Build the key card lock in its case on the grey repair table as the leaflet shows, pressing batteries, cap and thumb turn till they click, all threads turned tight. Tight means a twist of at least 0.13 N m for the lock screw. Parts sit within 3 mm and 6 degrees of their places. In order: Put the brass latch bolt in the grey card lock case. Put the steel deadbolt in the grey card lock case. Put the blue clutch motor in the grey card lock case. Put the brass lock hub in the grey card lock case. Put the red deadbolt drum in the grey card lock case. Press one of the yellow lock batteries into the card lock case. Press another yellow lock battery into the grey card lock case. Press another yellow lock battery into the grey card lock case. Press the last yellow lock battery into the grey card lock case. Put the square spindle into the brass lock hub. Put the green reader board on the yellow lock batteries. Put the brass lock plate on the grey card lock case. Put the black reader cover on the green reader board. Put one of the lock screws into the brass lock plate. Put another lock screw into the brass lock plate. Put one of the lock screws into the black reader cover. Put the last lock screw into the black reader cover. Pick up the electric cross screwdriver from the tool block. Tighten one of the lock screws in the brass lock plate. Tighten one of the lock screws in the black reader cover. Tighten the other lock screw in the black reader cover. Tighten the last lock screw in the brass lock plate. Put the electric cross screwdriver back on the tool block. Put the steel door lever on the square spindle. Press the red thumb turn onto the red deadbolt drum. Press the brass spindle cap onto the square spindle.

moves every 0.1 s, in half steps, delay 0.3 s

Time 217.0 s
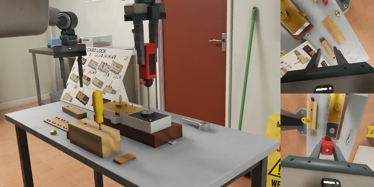C514 R499536499500600500575500567042e558461439 L424571577500600500402500480054e344477587

R427516578
R441522557
R461524532
R482518512
R494510502
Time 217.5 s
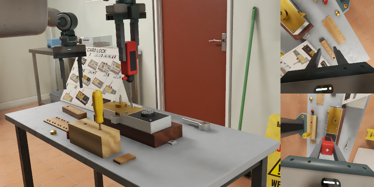C514 R484538517500600499575500567042e546463460 L424572578500600500402500480054e344477587

hold
hold
hold
hold
hold
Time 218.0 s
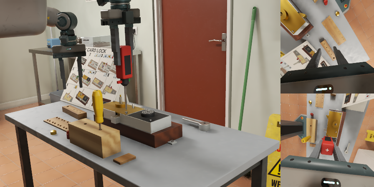C514 R482541519500600500575500567042e544465462 L424572578500600500402500480054e344477587

hold
R500506497
R500512497
R500512497
hold
hold
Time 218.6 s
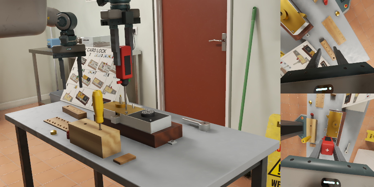C514 R481541519500600500575500567042e544466462 L424572578500600500402500480054e344477587

R499504496
R499508496
R499514496
R500518497
R500520497
hold
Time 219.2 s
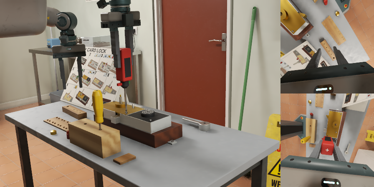C514 R481543519500600500575500567042e544467462 L424572577500600500402500480054e344477587

hold
hold
hold
hold
hold
